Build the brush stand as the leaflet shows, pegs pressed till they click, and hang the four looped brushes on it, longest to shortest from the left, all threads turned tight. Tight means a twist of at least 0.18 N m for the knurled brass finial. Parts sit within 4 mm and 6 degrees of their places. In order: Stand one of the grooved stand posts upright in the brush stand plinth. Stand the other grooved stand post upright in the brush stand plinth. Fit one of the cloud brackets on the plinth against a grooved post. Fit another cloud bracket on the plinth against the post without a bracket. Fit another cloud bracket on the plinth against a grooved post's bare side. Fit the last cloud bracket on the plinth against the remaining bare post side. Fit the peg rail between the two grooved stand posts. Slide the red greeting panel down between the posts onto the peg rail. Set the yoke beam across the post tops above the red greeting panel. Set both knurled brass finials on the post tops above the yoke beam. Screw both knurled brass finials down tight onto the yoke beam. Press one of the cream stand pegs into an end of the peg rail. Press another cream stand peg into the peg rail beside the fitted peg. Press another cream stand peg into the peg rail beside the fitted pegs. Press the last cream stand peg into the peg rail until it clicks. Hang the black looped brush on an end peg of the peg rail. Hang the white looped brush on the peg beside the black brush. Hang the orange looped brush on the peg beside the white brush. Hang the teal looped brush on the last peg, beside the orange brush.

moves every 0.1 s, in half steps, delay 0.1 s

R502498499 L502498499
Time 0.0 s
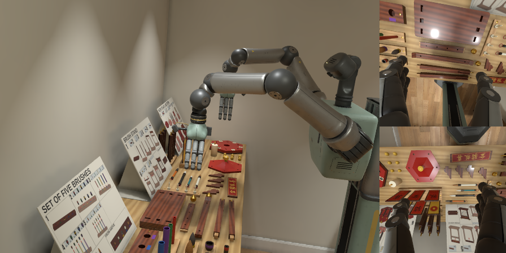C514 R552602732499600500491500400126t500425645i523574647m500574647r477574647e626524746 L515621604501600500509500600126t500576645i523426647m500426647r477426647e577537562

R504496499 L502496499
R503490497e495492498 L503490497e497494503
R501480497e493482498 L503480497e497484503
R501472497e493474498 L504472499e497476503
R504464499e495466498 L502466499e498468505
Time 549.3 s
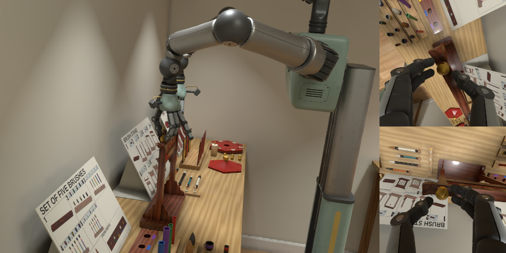C514 R491592642500600499516499401034t500473645i523523646m500524646r477598633e542487691 L486593583500600500415500552032t500526645i523476647m500476646r477403634e531497530

R507498497498392501500e504488483 L496496506501390502500r500495495e495506508
R508498499498392501500r500503497e500500494 L497498503500390500500e495498510
R508498499498390501500e499502496 L496498501502390499500
R509498501498388501500e499500496 L496498501500388500500e496502506
R509498501499388503500e499502498 L497498499500388500500e497498508
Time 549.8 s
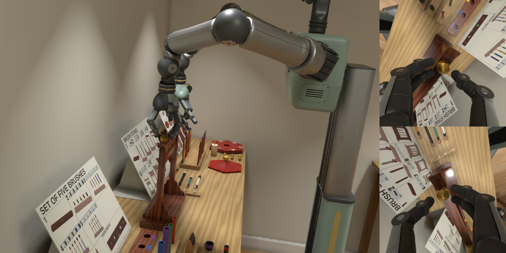C514 R492592641500600499593500463032t500474645i523524646m500524646r477600631e544483688 L485593584500600500411500454032t500526645i523476647m500476646r477398629e530497531

R510498503501390502500e498504501 L497496499501392502500
R510498505501390502500e498504501 L500498496500390500500e498506501
R510498505498390501500e500500500 L500498496500390500500e498500505
R508498505498388501500e501500502 L500498496500388500500
R507498508500388500500e499504503 L502498495500388500500e499498503
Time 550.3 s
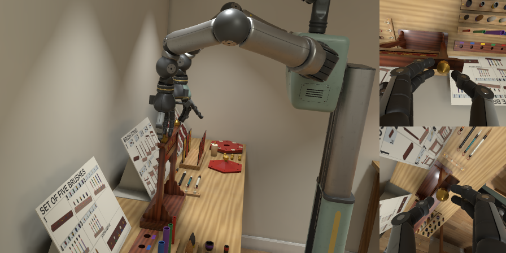C514 R494592641500600499579501561032t500474645i523524646m500524646r477600631e544483689 L483592583500600500494500400032t500526645i523476647m500476647r477398629e530497531

R505498509500390500500e499504503 L504498494500390500500
R505498507498390501500e498502501 L505496496501390502500e499504498
R503500507498388501500e499504503 L509500496500388500500e500498500
R503504507499388503500e496508501 L507504497500388500500e500502500
R502510510499388503500t500503500i500497500m500497500r500502498e496512500 L508508499500388500500t500497500i500504500m500503500e497516497
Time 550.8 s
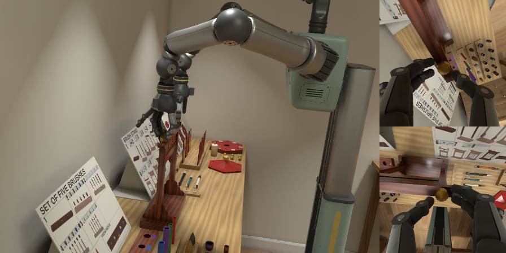C514 R494592643500600499488501599032t500474645i523524646m500524646r477600631e544482690 L484593581500600500583500444032t500526645i523476647m500476646r477398629e531496529

R499512509500390500500t500505500i500495500m500496500e496510495 L508512499500390500500t500495500i500505500m500505500e498524494
R498510507500418500500m500496500 L508510499500416500500i500505500e497520497
R501504502500460500500t500505500i500495500m500496500r500503497 L506504500500458500500t500495500i500505500m500505500
Rt500505500i500495500m500496500 L503498503501494502500t500495500i500505500m500505500
Rt500505500i500495500m500496500 Lt500495500i500505500m500505500
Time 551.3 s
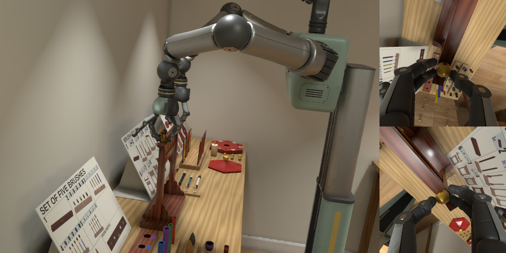C514 R494595644500600500427500569023t500479645i523518647m500520646r477599632e544483689 L485595580500600500599500510021t500521645i523482647m500482647r477398629e531500528

R504498505498504501500t500499500i500495500m500501500 L503498503500504500500t500501500i500505500m500502500
Rt500499500i500495500 Lt500501500i500505500m500500499
Ri500495500 Li500506500
Ri500495500 Li500506500m500499500
Ri500495500 Lt500496499i500502499m500502500r500501501
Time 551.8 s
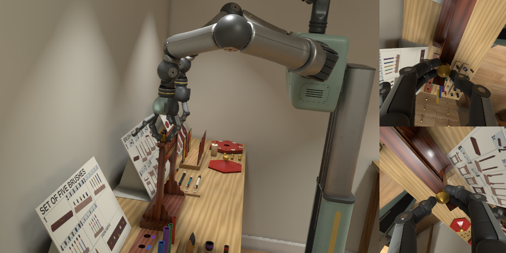C514 R494595644500600499429501570023t500479645i523512647m500520646r477599632e544483690 L485595581500600500600500508020t500521645i523488647m500483646r477398629e531500528

R504498499500524500500t500504499i500499499m500498500r500503497 L502498499500524500500t500493498i500503498m500505499r500502502
R507498497502566499500t500505498i500498498m500497499r500500499 L498498501500566500500t500489497i500505497m500508498r500505504
R507500497502598499500r500498501 L497496503498598501500t500491497r500506505e495486515
R505500496500612500500t500505499i500497499m500497499r500498502 L496496506498612501500m500506498r500506505
R503498497500616500500m500496499r500498501 L497498508500616500500t500492497i500506497m500507498r500506505e496478519
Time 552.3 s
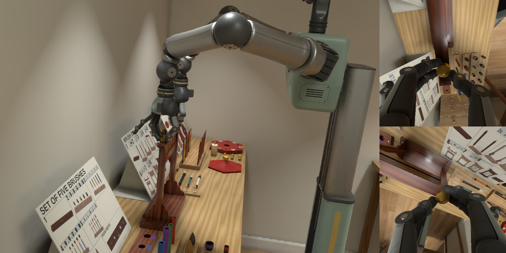C514 R494595643500600499474500597021t500481645i523510646m500519646r477595636e543486692 L484595580500600500590500456017t500519645i523488647m500484647r477402633e531499529

R503498497502614499500t500506498i500496499r500498501 L497498508500614500500r500507505
R500498496502616499500t500507498m500495499r500497502 L499496509500616500500r500507504
R500498494500612500500t500508497i500495498r500498501 L501496508500614500500r500507504e497478520
R499498496500614500500m500494498 L504498509500614500500r500507504e497490514
R497498499500614500500r500501499e492526497 L506496511498614501500i500506498r500506504e495498510
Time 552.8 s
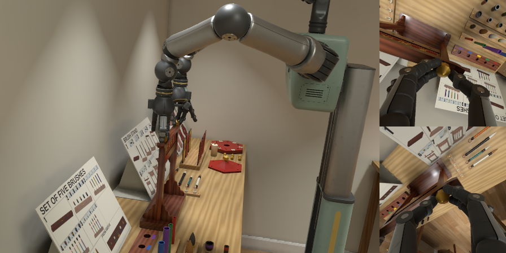C514 R494595641500600499572501569020t500482645i523509646m500519646r477587641e540495695 L483595582500600500504500400017t500518645i523488646m500484647r477412639e530493533

R496498500500616500500e496514491 L508498510500614500500r500506503e495498510
R496498500500616500500e498502488 L507498508500616500500r500506503e497500508
R498498501499616498500e498504490 L509496507500616500500r500506503e497498508
R497498503499616498500e499504492 L511498507500616500500e495506504
R498498505500612500500e497504493 L510498505500614500500e499502503
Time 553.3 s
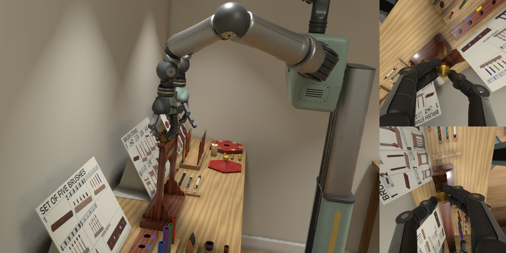C514 R492595641500600499595500468019t500482645i523509646m500518646r477584643e539498695 L484595584500600500414500449017t500518645i523488647m500484647r477420644e530492534

R498498507502614499500e498506494 L511498502498614501500e498504501
R500498506499614498500e498504494 L511498500498614501500e500502500
R501498508500614500500e499502498 L512498498500614500500
R502498510500614500500e498504501 L510496498500614500500e501504497
R504498509500614500500e499500498 L509496496498614501500
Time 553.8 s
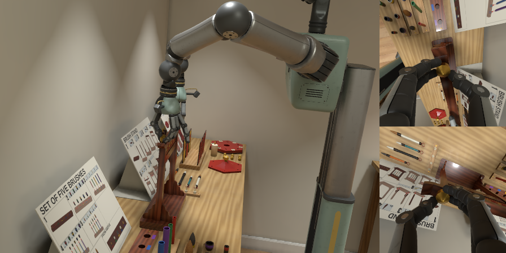C514 R491595642499600500518500402019t500482645i523509646m500518646r477584643e539498695 L487595584500600500414500551017t500518645i523488647m500484647r477422645e531492533

R505498509499614498500e498504501 L507498495498614501500e499504498
R505498509499616498500e499506503 L506498493500616500500e499502498
R507498508500618500500e498510505 L503498492500616500500e499506498
R509498507502616499500e499506503 L502498493498616501500e499504498
R508498505499614498500e498514507 L502498493498616501500
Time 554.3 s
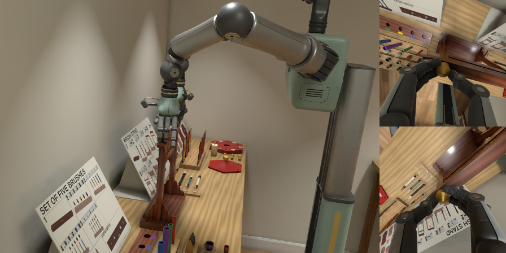C514 R492595644499600500422499438019t500482644i523509646m500518646r477584643e539499697 L487596582500600500504500600017t500518645i523488647m500484647r477422645e532492531

R508496505500614500500e499508503 L500498494500614500500
R508496505500588500500t500504499i500498499m500497499r500502499e500500500 L499496496500588500500t500496499i500503499m500504499
R506496504500542500500t500501500i500499500m500499500r500501500 L500496500498542501500t500501500i500501500m500500501
R503494503500498500500t500499500i500501500m500501500 L503494501498498501500i500499500m500499500
R501490502500468500500 L505490502500468500500
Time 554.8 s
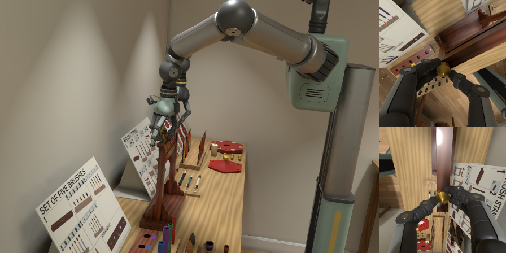C514 R493595644500600499400500503021t500481645i523510646m500519646r477584643e539500699 L487595581500600500568500573019t500520645i523488647m500483647r477422645e532490531

R500488500500438500500t500499500i500501500m500501500 L506488504500438500500t500500499i500498500m500499500
R499488498498410501500t500499500i500501500m500502500 L505490507500410500500t500501500m500498500
R497492497498394501500t500495499i500506499m500505500r500504498e504472477 L504490509501394502500t500505500i500495500m500495500r500498499
R497492497501392502500t500494500i500511500m500506500r500511493e506466470 L504490509501392502500t500508500i500489499m500493499r500488493
R499492496501392502500t500495500i500511500r500512491e507470474 L504492509500390500500t500506500i500491499r500486492
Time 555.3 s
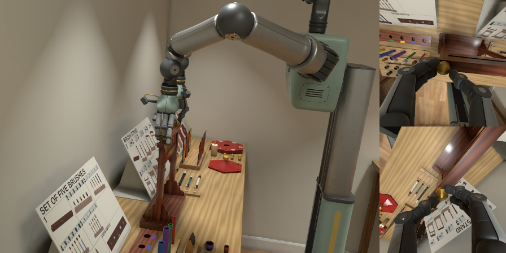C514 R491593644500600499423500436027t500478645i523514646m500522646r477587641e540495696 L487593582500600500502500600024t500522645i523484647m500481647r477421645e532493530

R503496497498390501500m500502500r500508494e506474476 L503496507500390500500t500503500r500486492
R503498497498388501500i500504500m500499500 L501498508500390500500t500499500r500485490
R503498497498390501500r500511491 L499498509502390499500t500499500r500489492e492514507
R505498496500390500500 L498498507500388500500r500492494e494498513
R507498495501390502500r500508493e505486479 L498498505500388500500
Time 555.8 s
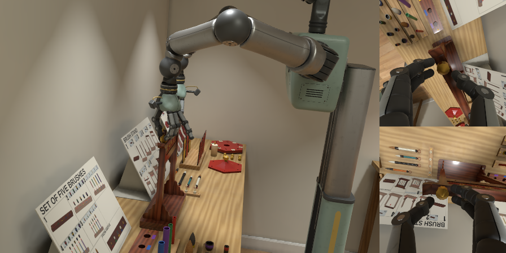C514 R491592642500600499515499401032t500475645i523523646m500524646r477597634e543486690 L486593584500600500415500553032t500526645i523476646m500476646r477401632e531497530

R509498496499388503500e499498492 L498498505500388500500r500498498e495506508
R508498499498390501500e500500496 L497498503500390500500e495498510
R506498500498390501500e500500494 L497498503500390500500
R508498499498390501500e499502496 L496498501500390500500r500497497e496502506
R511498500501390502500e499502498 L497498497500390500500e497498508
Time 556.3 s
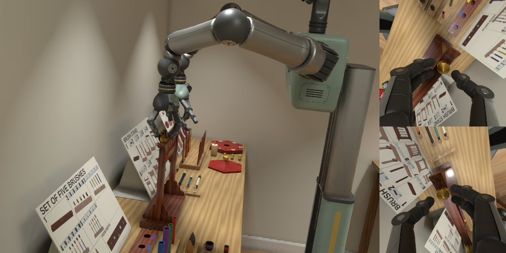C514 R492592641500600499593500463032t500475645i523524646m500524646r477602629e544483688 L485593584500600500411500454032t500526645i523476646m500476646r477401632e530496531

R511498502501390502500e499500498 L497496497501390502500r500496496
R510498505498390501500e500500500 L500498496500390500500r500496496e498506501
R508498505498390501500e499502503 L502498495500390500500e498500505
R507500508500390500500e499504503 L501498497500390500500
R507498508500388500500e498502501 L503498497500388500500e499500503
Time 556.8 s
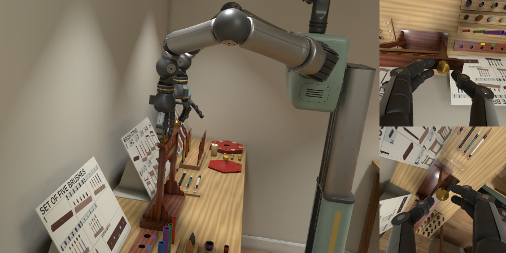C514 R494592641500600499579501561032t500475645i523524646m500524646r477602629e544482689 L484592582500600500495500400032t500526645i523476646m500476646r477401632e530496531

R507500508498392501500e499502503 L504498494500392500500e501498502
R505498507498390501500e500504504 L505496496501390502500
R504500509499388503500e499506503 L507500495500388500500e499504498
R501502508499388503500e495510504 L507504497500388500500e499500503
R501508508500390500500t500503500i500497500m500497500e495510498 L508506499500390500500t500497500i500502500m500502500r500497497e497510499
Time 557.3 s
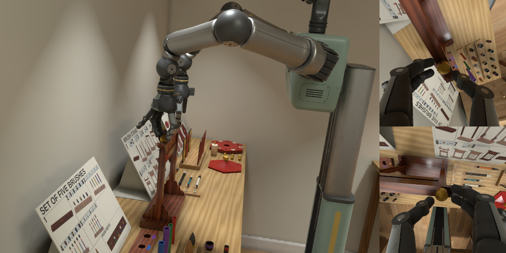C514 R494593643499600499487500599032t500475645i523524646m500524646r477602629e544482690 L484593581500600500583500445032t500526645i523476646m500476646r477401632e531497529

R499514509500392500500t500505500i500495500m500496500e499502485 L510512498500392500500t500495500i500504500m500504500e496524495
R500512504498416501500m500496500 L508512499500416500500e497522497
R503502501498462501500t500499500i500495500m500496500 L504504500501462502500t500495500i500504500m500504500
R503498503t500498500i500495500m500496500 Lt500495500i500504500m500504500
R503498503501502502500i500495500m500496500 L503496503500502500500t500495500
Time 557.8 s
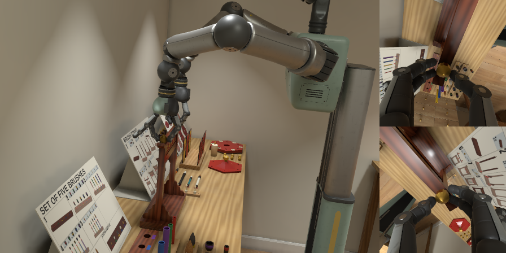C514 R494595644500600499427501569024t500478645i523518646m500519646r477602629e544482689 L485595580500600500600500510023t500521645i523480646m500480646r477401633e531500528

R503498503500504500500i500495500m500496500 Lt500495500i500504500m500504500
Ri500495500m500496500 L503498503500502500500t500501500i500504500m500499500
Ri500495500m500496500 Lt500501500
Ri500495500m500501500 L503498501i500504501
Ri500495500m500501500 Li500504500
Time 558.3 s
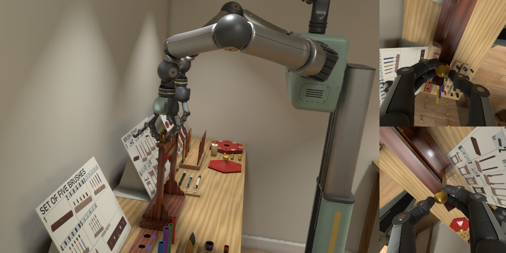C514 R494595644500600499428501570022t500476645i523511647m500515647r477602629e544482689 L485595581500600500600500508021t500519645i523485646m500480646r477401633e531500528

Ri500495500 Li500504500
Ri500495500 Lt500503500i500492500m500499501r500498498
Rt500503499i500499499m500498499 Lt500507499i500486499m500495500
Rt500505499i500498498m500496499r500495504 Lt500510499i500483499m500494500
Rm500497499r500494505 Lt500507500i500491500
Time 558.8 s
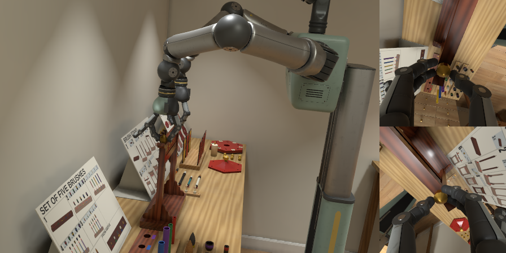C514 R494595644500600499428501570022t500476645i523507647m500516646r477602629e544482689 L485595580500600500600500508027t500523645i523479646m500478647r477402634e531500528

Rm500497499r500494505 Lt500503500i500497500r500495495
Rt500504499i500497499m500496499r500494505
Rt500505499m500495499r500494505 Li500501500
Rr500493505
Rr500493504
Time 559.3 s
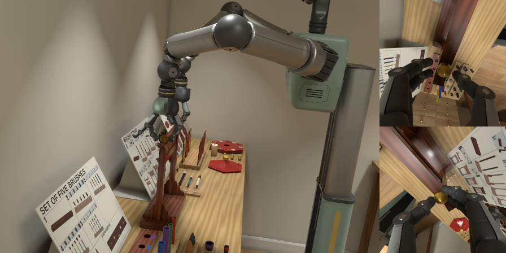C514 R494595644500600499429501570020t500477645i523506646m500515646r477594637e544482689 L485595580500600500600500508036t500528645i523473646m500474646r477402633e531500528

Rt500506498i500497499m500495498r500495503 L503496501
Rr500495503 L503488501
Rr500493504 L503480503
L503476503
L503472503e501478508
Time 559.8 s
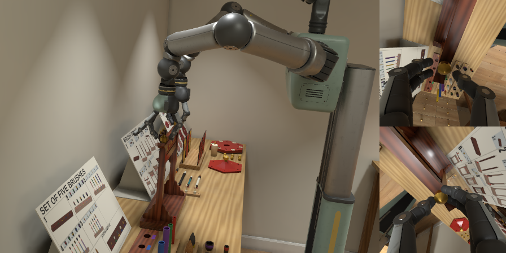C514 R494595644500600499429500570020t500478645i523506646m500515646r477584642e544482689 L485593581500600500600500508036t500528645i523474646m500474646r477402633e531499527

L504474500e502474510
L503478503e501480508
L503486503e499488509
hold
hold
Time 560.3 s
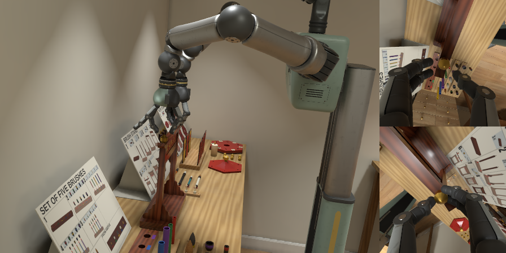C514 R494595644500600499429500570020t500478645i523506646m500515646r477581644e544482689 L485588581500600500600500508036t500528645i523474646m500474646r477402633e532494528

hold
L504506500500498500500t500499500
L506516500500496500500t500496499i500503499m500503499r500496497
L507524502500496500500t500499500i500501500m500501500r500495496
L505526502t500498500m500501500
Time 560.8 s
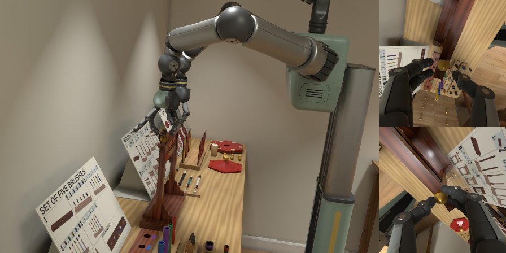C514 R494595644500600499429500570020t500478645i523506646m500515646r477581644e544482689 L486590580500600500599500510034t500527645i523475646m500475646r477401632e532495528

L503522501t500501501i500500501m500499501
L503516501
hold
hold
hold
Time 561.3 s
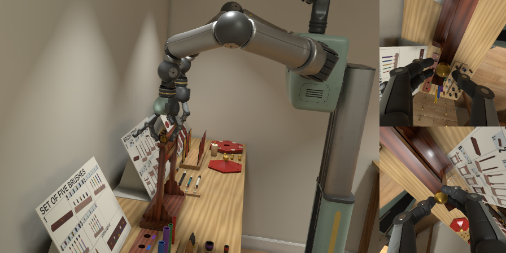C514 R494595644500600499429500570020t500478645i523506646m500515646r477581644e544482689 L486595580500600500599500511035t500527645i523475647m500474647r477399630e531498528

Lt500496500i500504500m500504500
Lt500494500i500505500m500506500
Li500505500
Ri500498500m500494498r500498500 Lt500494500i500505500m500506500
Lt500494500i500505500m500506500
Lt500494500i500505500m500506500
